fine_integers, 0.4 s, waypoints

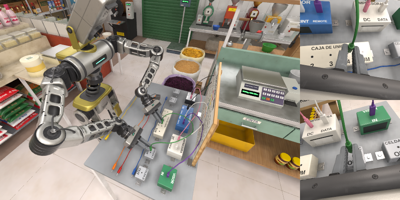R 501 -220 75, 87 0 -49, 0 -100 0, 12. L 501 -35 84, 72 -22 -66, -29 -96 0, 11. Base. Camera 638 -545 747, -28 67 -69, 92 39 1
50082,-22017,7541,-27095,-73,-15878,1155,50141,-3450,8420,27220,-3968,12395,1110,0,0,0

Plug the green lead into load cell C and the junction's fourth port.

50091,-22019,7140,-27112,-75,-15854,0,50162,-3413,8005,27237,-3960,12388,0,2,2,1
